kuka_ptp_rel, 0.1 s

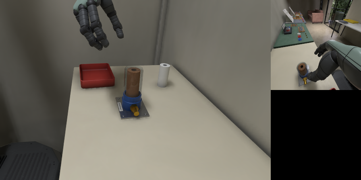R joints -2 3 107 -45 -103 121, 523 -154 219, 44 -23 -87, -53 -84 -5, 83, tips 20 5 148, 31 107 150, 8 108 150, -13 48 79. Torso joints 825. Camera 501 -678 346, 17 85 -49, 99 -16 7

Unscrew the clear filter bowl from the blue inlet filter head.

PTP_REL {A1 0.28, A2 0.11, A3 -0.06, A4 0.47, A5 0.06, A6 -0.10}
GRIP(80.8)
SET_thumb({thumb_x 0.0, thumb_y 3.0, thumb_z 0.0})
SET_middle({middle_x 0.3, middle_y -2.6, middle_z 0.0})
